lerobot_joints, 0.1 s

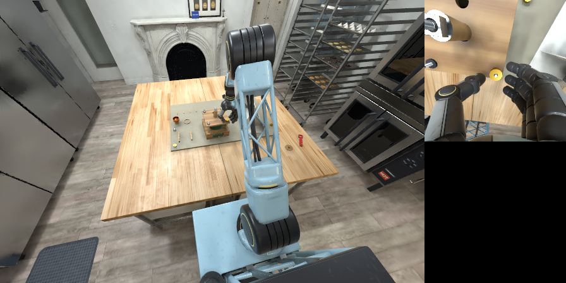R joints -1 39 -13 95 12 47 67, 762 -101 1089, 0 0 -100, 11 -99 0, 41, tips 0 -33 176, 30 31 178, 0 31 178, -30 30 178. Torso joints 645. Base. Camera 15 186 1792, 62 -14 -77, -22 -98 0
{"j1.pos": -1.3, "j2.pos": 39.1, "j3.pos": -13.4, "j4.pos": 94.9, "j5.pos": 11.6, "j6.pos": 47.4, "j7.pos": 66.5, "grip.pos": 27, "thumb_x.pos": 0.0, "thumb_y.pos": -33.0, "thumb_z.pos": 175.6, "index_x.pos": 30.3, "index_y.pos": 31.1, "index_z.pos": 177.8, "middle_x.pos": 0.0, "middle_y.pos": 31.1, "middle_z.pos": 178.2, "ring_x.pos": -30.3, "ring_y.pos": 30.0, "ring_z.pos": 177.9, "t1.pos": 645.4, "forward.pos": 0.0, "left.pos": 0.0, "turn_left.pos": 0.0}

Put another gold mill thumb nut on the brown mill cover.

{"j1.pos": -0.9, "j2.pos": 38.1, "j3.pos": -13.1, "j4.pos": 93.3, "j5.pos": 10.7, "j6.pos": 49.8, "j7.pos": 64.7, "grip.pos": 27, "thumb_x.pos": 0.0, "thumb_y.pos": -33.3, "thumb_z.pos": 175.9, "index_x.pos": 30.3, "index_y.pos": 30.7, "index_z.pos": 177.6, "middle_x.pos": 0.0, "middle_y.pos": 30.8, "middle_z.pos": 178.3, "ring_x.pos": -30.3, "ring_y.pos": 29.7, "ring_z.pos": 178.0, "t1.pos": 645.5, "forward.pos": 0.0, "left.pos": 0.0, "turn_left.pos": 0.0}
